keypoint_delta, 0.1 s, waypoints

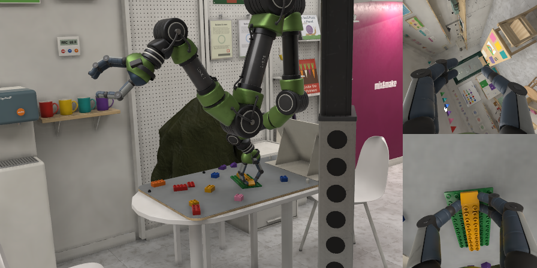R 201 651 2040, -3 100 -1, -97 -3 -23, 26, tips 0 -21 144, 12 22 146, -12 22 146. L -276 101 1211, -96 29 -2, 27 84 -47, 43, tips 0 30 145, 12 -29 146, -12 -29 146. Base. Camera 1422, -1 20 98, 100 4 0

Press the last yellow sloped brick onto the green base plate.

R502506499485500494515500502t500515495i500487497m500487497 L499498502503505497499499502t500500500i500500500m500500500 B500500500
